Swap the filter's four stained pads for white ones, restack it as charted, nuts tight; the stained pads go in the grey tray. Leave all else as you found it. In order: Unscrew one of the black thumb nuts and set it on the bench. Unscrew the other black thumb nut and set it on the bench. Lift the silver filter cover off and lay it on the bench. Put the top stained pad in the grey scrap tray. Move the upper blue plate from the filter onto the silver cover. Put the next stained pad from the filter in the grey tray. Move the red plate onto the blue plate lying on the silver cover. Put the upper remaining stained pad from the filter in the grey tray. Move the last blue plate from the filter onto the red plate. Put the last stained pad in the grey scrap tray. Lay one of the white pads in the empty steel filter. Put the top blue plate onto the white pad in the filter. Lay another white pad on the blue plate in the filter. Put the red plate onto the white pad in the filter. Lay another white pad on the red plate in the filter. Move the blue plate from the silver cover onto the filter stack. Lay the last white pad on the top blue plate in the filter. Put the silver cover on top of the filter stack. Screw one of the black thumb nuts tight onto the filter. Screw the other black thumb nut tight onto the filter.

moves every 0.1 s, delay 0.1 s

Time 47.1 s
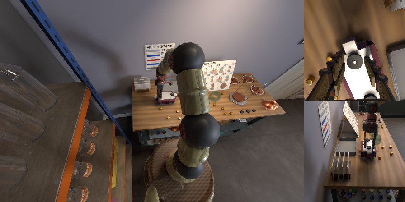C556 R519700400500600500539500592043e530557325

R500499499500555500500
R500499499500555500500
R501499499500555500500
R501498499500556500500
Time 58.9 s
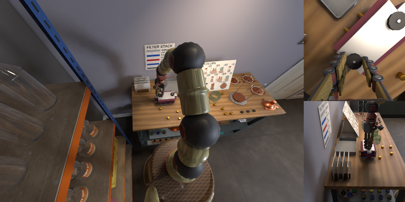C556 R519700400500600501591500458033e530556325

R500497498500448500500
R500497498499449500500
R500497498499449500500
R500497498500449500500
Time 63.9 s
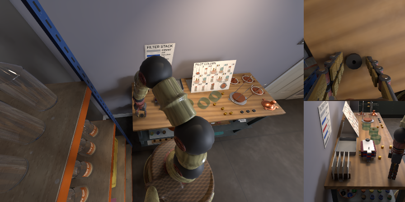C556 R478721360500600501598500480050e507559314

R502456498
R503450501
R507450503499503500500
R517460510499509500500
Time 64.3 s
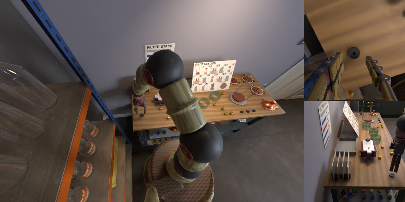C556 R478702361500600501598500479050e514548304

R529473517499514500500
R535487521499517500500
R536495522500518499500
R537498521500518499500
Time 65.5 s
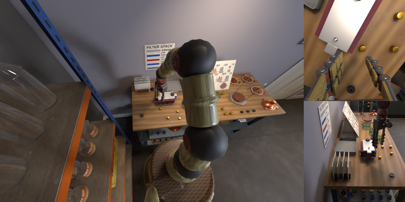C556 R521693387499600499556500417050e534549315

R536498521501518499500
R536499521500517499500
R535499521500517500500
R533499520501517500500
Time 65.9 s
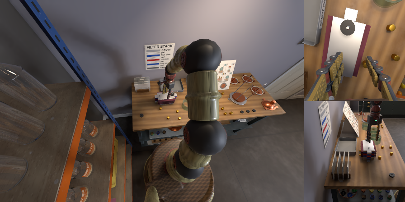C556 R537693397499600499532500405050e540552321

R531499518501516499500
R521506512500511499500
R510515505500505499500
R502519501
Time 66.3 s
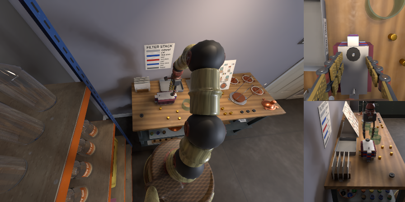C556 R547695404499600499513499401050e544556326

R499516499
R499508498501500500500
hold
hold
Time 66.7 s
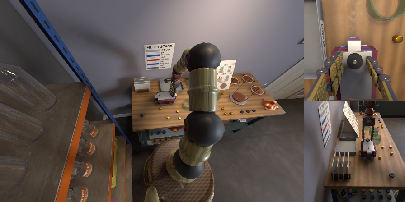C556 R548701404500600500512500401050e545558328

R500498499500500500477
hold
hold
hold
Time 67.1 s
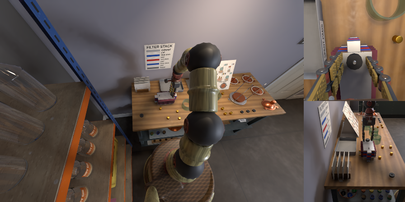C556 R548701404499600500512500401050e544559328

hold
Re498498506
hold
hold
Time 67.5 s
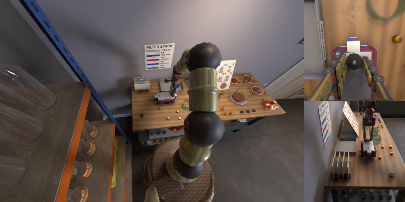C556 R548701404500600499512499401034e544558329

hold
R499498500501500500492
hold
hold
hold
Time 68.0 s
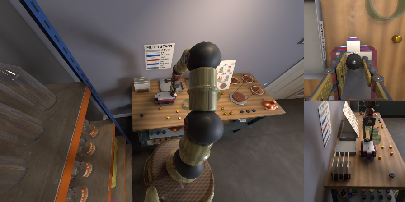C556 R548701404500600499512499401033e544558329

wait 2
R499498500501478500500
R499498500501456500500
R499498500501448500500
R499498500501447501500
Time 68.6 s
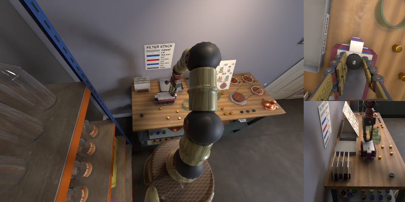C556 R548701404500600499551499414033e544558329

R499498500501447501500
R499498500501448501500
R499498499501448501500
R499498499500447501500
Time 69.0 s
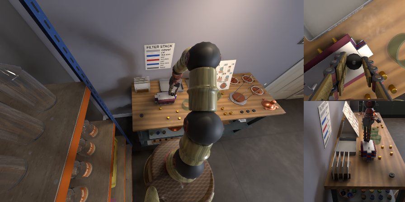C556 R548701404501600500597499475033e544558329

R499498499500447501500
R499498499500448501500
R499498499500448501500
R499498499500448501500
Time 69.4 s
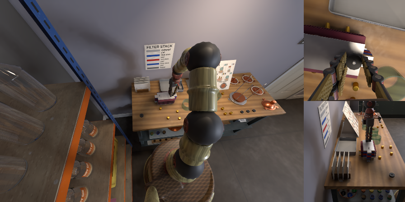C556 R548701404501600500586499551033e544558328

R499498499500448501500
R499498499499448501500
R499498499499448501500
R500498499499448501500
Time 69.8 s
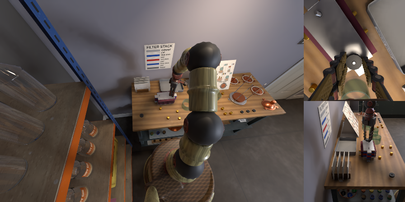C556 R548701404500600501525499597033e544558328

R500498499500448500500
R500498499500448500500
R500498499500448500500
R500498499500448500500
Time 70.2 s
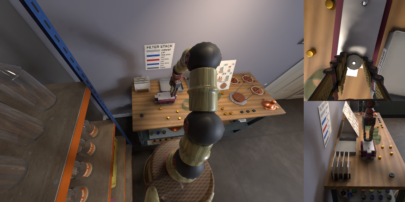C556 R548701404500600500449500586033e544558328

R500498499500448500500
R500498499500451500510
R500498499500470500500
R500498499500489500500
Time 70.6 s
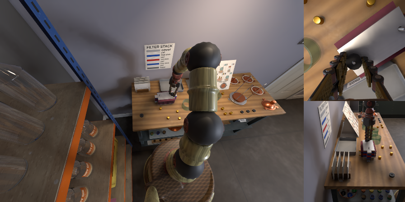C556 R548701404500600500405500531033e544558328

hold
hold
hold
hold
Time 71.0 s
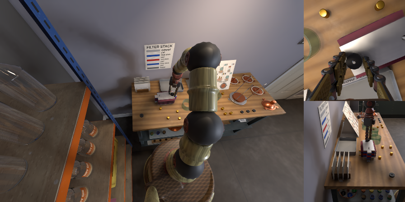C556 R548701404500600500404500527043e544558328

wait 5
R499498499
hold
hold
hold
R499499498501523500500
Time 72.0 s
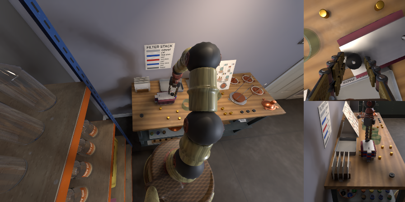C556 R548701404500600500404500527043e544558328

R499499498500547500500
R500498498500555500500
R500498499500555499500
R500498499500555499500
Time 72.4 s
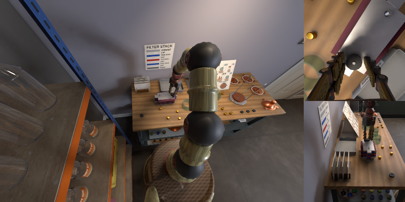C556 R548701404500600500449500586043e544558328

R499498499500555500500
R499498499500555500500
R500498499500556500500
R500499499500556499500
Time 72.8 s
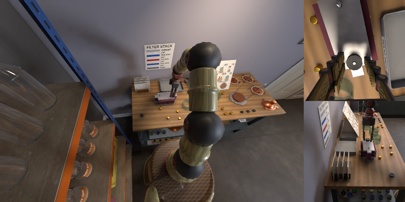C556 R548701404500600500529500596043e544558328

R500499498500555499500
R499498498500555500500
R499498499500555500500
R500498499500555500500
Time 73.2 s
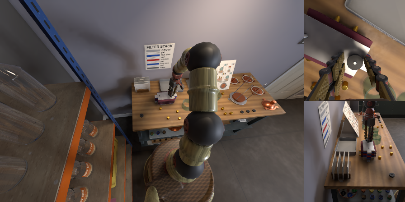C556 R548701404500600500590500543043e544558328

R500498499500555500500
R500498499500555500500
R500498499500556500500
R499499498500556499500
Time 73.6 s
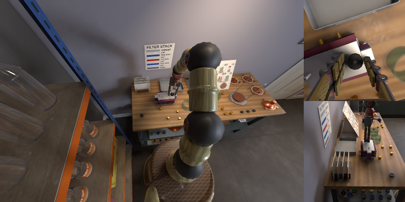C556 R548701404500600500592501461043e544558328

R499498498500555499500
R499498499500555500500
R500498499500555500500
R500499499500555500500
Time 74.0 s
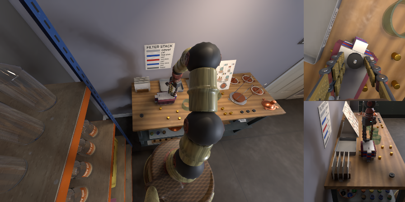C556 R548701404500600500534500406043e544558328

R500498499500555500500
R499498499500555500500
R499498499500555499500
R500498498500556499500
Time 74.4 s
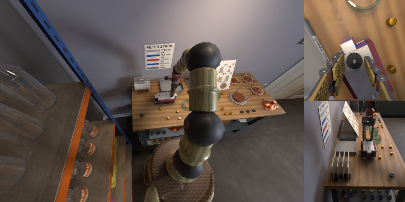C556 R548701404500600500453500412043e544558328

R500498498500556500500
R499498499500555500500
R499499499500551499500
R500499499500532499500
